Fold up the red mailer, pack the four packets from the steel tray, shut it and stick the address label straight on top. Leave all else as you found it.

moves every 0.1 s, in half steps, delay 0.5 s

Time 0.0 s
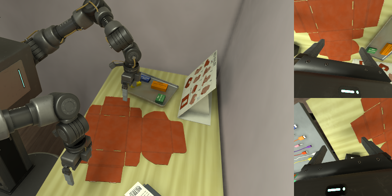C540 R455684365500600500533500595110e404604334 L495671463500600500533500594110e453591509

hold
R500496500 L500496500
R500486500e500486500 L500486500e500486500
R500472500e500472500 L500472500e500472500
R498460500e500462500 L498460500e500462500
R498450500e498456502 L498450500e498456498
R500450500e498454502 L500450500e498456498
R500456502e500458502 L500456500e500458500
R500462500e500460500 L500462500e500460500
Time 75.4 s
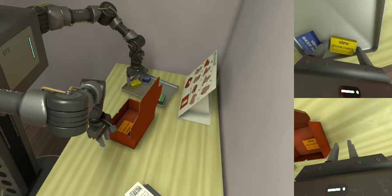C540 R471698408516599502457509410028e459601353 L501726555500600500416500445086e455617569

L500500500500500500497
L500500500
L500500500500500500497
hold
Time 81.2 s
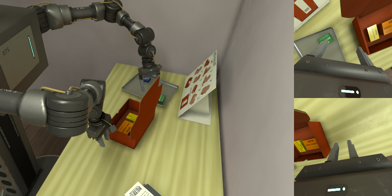C540 R471698408516599502457509410028e459601353 L526696508519596478415505447090e465606556

L522536506504468502500
L506512500502488500500
hold
hold
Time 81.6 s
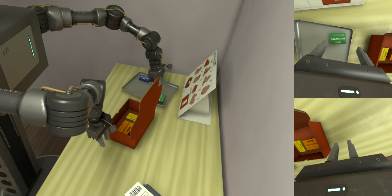C540 R471698408516599502457509410028e459601353 L538705519523596485449499414090e468614550

hold
hold
hold
hold
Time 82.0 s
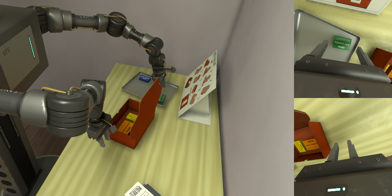C540 R472698408516599502457509410028e459601353 L543711520524597491467500406090e471620542

L502522500500500500497
L502544502500500500496
L502554500
L502546500500500498497
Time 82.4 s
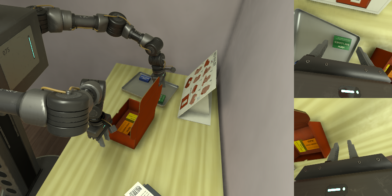C540 R472698408516599502457509410028e459601353 L543711520524597491466500406090e471620542

L500542500
L498536500500500500497
L498524500
hold
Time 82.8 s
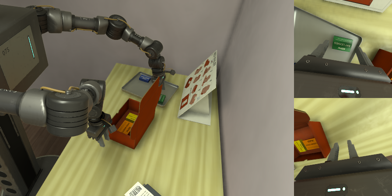C540 R471698408516599502457509410028e459601353 L543717520524597491466500406086e471623540

hold
L500498500500500498497
L500498500500500498496
hold
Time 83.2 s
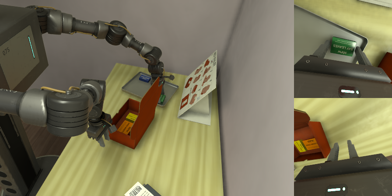C540 R471698408516599502457509410028e459601353 L543726520524597491466500406080e472629536

L500500498500500500497
hold
L500500500500500500497
hold
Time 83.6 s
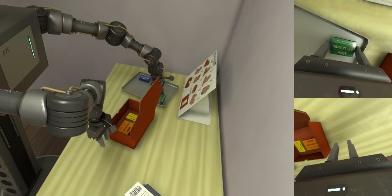C540 R471698408516599502457509410028e459601353 L543726520525596491466500406076e471630536

hold
L500498500500500500497
hold
hold
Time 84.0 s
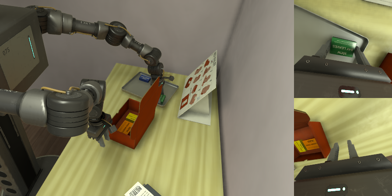C540 R472698408516599502457509410028e459601353 L543726520525596491466500406071e471630536

hold
L498464500500502500500
L494430498500508500496
L476414496494526500509
L454424490488546500497
L440430476486556498500e470444576
L434438456488560498496
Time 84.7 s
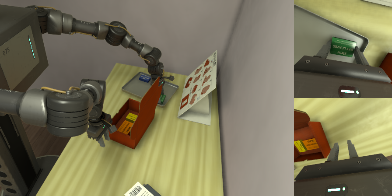C540 R471698408516599502457509410028e459601353 L543726520525596491466500406069e471630536

L430448436490558496509
L432456422494554494497
L434466416496550494500
L434476412498548496500
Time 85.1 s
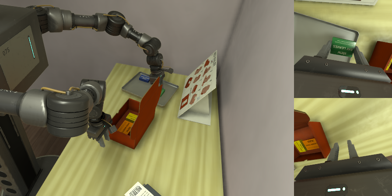C540 R471698408516599502457509410028e459601353 L538711519523596483450497413068e468619549

L438484410498546496509
L440490408500546496497
L444496406502544494500
L444502404502544494500
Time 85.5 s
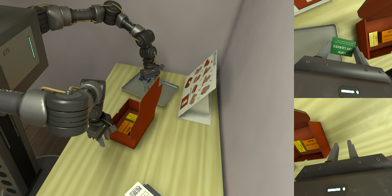C540 R471698408516599502457509410028e459601353 L524699508517594469419495441068e463611559

L448508406504544496509e536492438
L450516408506544498500e540494424
L454524406508546498500
L460536410510548498500
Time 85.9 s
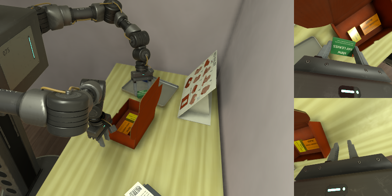C540 R471698408516599502457509410028e459601353 L511695489509593464404498471066e465608556

L468550420512550500500
L476562434512546500500
L488568462508528500500
L496566488
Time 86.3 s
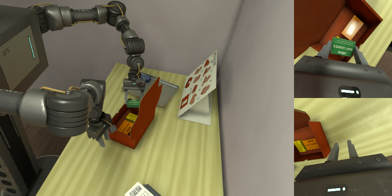C540 R471698408516599502457509410028e459601353 L499697469500594466400502504067e472607543

L500556502
L500540504
L500520502
hold
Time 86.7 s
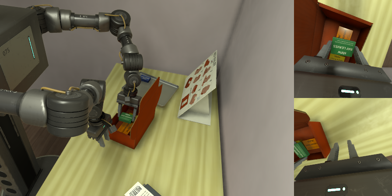C540 R471698408516599502457509410028e459601353 L492707452490596475408500539067e478611520

L500502498
hold
L500502500500500500515
hold
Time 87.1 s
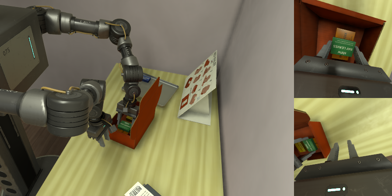C540 R472698408516599502457509410028e459601353 L491719451489597477409500543067e478619515

hold
hold
L500492500
L500460500
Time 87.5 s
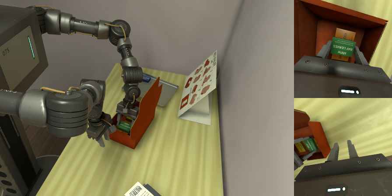C540 R471698408516599502457509410028e459601353 L491720451489597477410500543067e478620515

L502428504500496500500
L502422524504476504500
L500436548508456508500
L506450570510442512500
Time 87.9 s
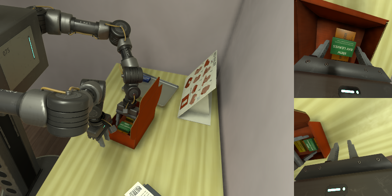C540 R472698408516599502457509410028e459601353 L491720451489597477410499543082e478620515

L512460586510436514507
L516468596512434512500
L518474602512434512500
L518480604510436510500e470480568
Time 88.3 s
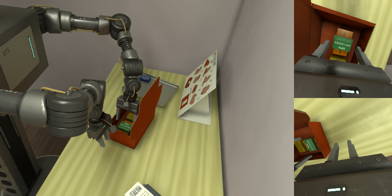C540 R471698408516599502457509410028e459601353 L491708453490597477407498536082e478612519

L520486610510436510500e470486570
L522490610510438510500e470490560
L524494610510438508500e470496558
L526496610510438506500
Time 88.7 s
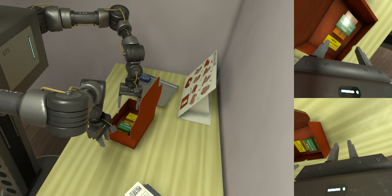C540 R472698408516599502457509410028e459601353 L494699470491598480401489491086e475607534

L524500608510438508500
L524504608510438506500
L526506608510436506500
L526508608510434506500
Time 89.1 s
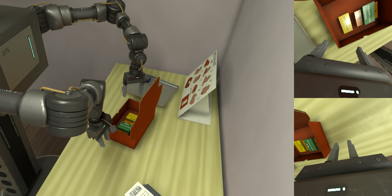C540 R471698408516599502457509410028e459601353 L498696493492598484417484446089e469604549

L524512604510434504500
L524516600510434502500
L522518596508434502500
L522520590508432502500
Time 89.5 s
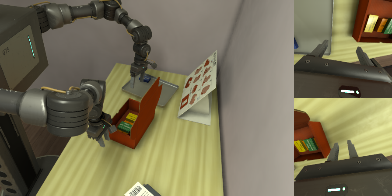C540 R471698408516599502457509410028e459601353 L504696516494599487451486414089e463605559

L520522586508432502500
L520524576508432502500
L518526568508434500500
L516530562508434498500
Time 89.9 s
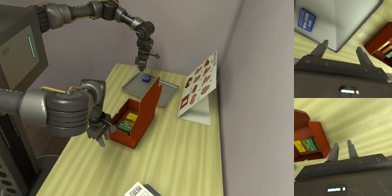C540 R471698408516599502457509410028e459601353 L510698538496600491499491400089e460607564

L512532556508434498500
L510530546506436500500
L508526534506446498500
L506516518504468498500
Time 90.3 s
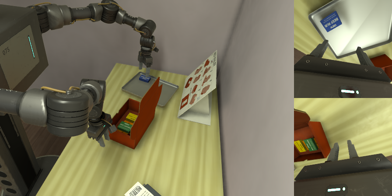C540 R471698408516599502457509410028e459601353 L515703557497600495548497412089e460612563

hold
hold
hold
L500500500
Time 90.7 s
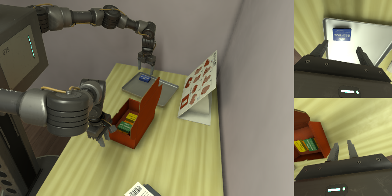C540 R471698408516599502457509410028e459601353 L518709569499600499584500445089e462618559

L500504500500500500497
L498522502500500500496
L496542502
L498550502500500500497e506532480
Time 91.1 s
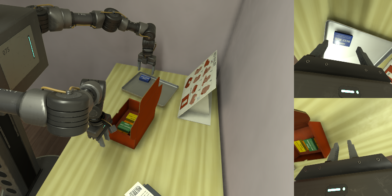C540 R471698408516599502457509410028e459601353 L518712571500600500591500458089e463621557

L500546500
L500540500
L500536500
L500524500
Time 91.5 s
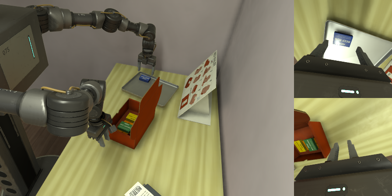C540 R471698408516599502457509410028e459601353 L518713571500600500591500458085e463622557

L500508500
hold
L500498500500500500497
L500498500500500500496
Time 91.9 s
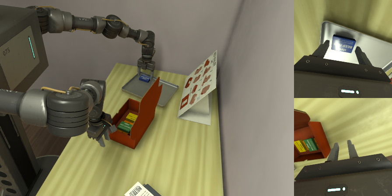C540 R472698408516599502457509410028e459601353 L518723572500600500591500458082e465629552

hold
L500500500500500500497
hold
L498500500500500500497
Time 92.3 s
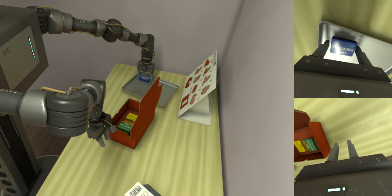C540 R472698408516599502457509410028e459601353 L518727572500600500591500458082e465632549

hold
L500500500500500500497
hold
hold
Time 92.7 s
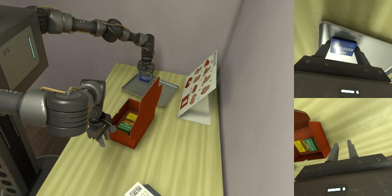C540 R471698408516599502457509410028e459601353 L518726572500600500591500458075e465632548

hold
hold
L498464496
L498432484
